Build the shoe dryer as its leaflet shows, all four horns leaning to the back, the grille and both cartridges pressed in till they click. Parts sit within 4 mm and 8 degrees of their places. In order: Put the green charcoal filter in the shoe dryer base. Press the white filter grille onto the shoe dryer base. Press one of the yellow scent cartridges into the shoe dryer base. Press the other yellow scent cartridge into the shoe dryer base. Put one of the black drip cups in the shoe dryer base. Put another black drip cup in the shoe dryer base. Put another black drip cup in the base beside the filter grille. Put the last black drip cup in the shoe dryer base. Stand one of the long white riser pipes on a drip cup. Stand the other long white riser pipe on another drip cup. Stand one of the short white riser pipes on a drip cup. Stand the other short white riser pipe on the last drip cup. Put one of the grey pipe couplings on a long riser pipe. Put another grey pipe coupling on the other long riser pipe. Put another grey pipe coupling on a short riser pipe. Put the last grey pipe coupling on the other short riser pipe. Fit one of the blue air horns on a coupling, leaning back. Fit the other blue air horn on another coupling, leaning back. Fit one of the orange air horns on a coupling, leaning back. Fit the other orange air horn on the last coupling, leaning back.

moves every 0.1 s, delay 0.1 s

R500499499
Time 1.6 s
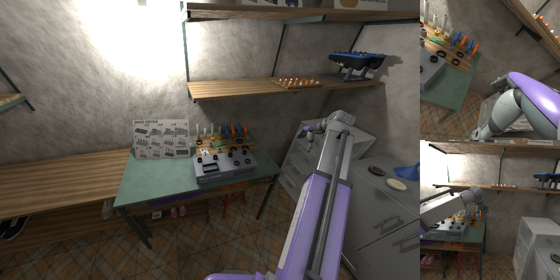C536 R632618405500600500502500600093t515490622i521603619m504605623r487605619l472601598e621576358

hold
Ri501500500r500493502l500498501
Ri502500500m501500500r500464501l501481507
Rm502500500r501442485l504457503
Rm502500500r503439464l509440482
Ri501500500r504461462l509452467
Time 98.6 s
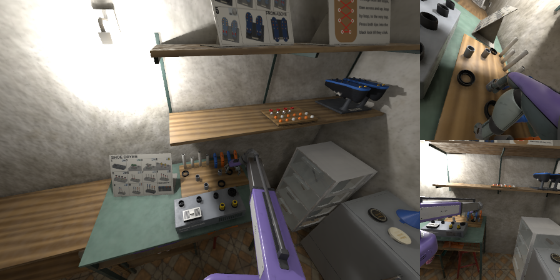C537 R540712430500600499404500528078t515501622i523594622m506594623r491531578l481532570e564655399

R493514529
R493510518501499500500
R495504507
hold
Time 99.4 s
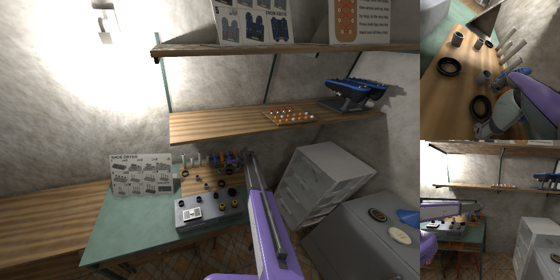C537 R537718442500600500404500527078t515501622i523594622m506594623r491531578l481532570e562662413

R501511498t500509500i500491501m500492500
R501513498t500511500m500490500
R501511499m500495500
R501507499t500499500i500496500m500496500
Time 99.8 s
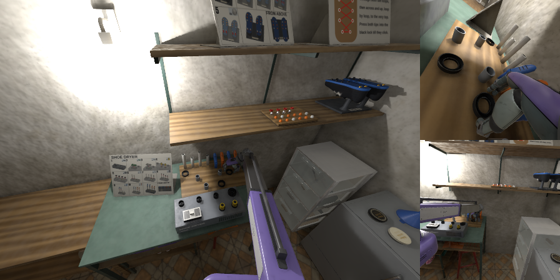C537 R537722441500600500404500528059t515511622i523585623m506586623r491531578l481532570e562665413

Rt500498500m500497500
Rt500499500
R500499499t500502500i500501500
Rt501510499i500496500m500494499r500499499l501500499
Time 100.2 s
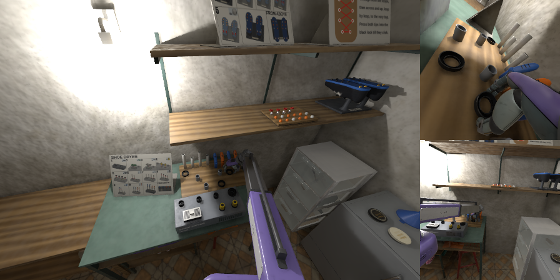C537 R537724441500600500404500528056t515511622i523582623m506582623r491531578l481532570e562667413

Rt500501500i501500500m500499500r501500500l501500501
R501497499t500504499i500499500m500497499l501500500
R501493499t500511498i499496500m500494498r500499496l501500498
R500488499t501516497i499493500m500491498l502499496
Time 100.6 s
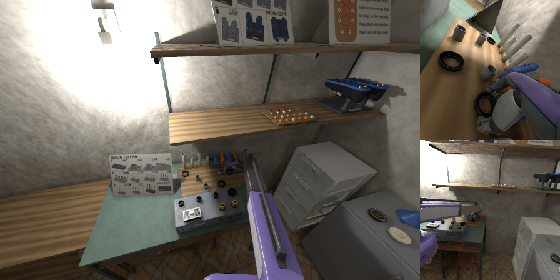C537 R537723441500600500404500528053t515513622i524582623m506581623r492531578l482532570e562667413

R500485499t501513498i499494500m500493499r500499496
R500484499t501510499r500499496l502500496
R501489499t500509499i500495500m500494499r500499496l501499496
Rt500507499i500497500m500495499r500499496l501499496
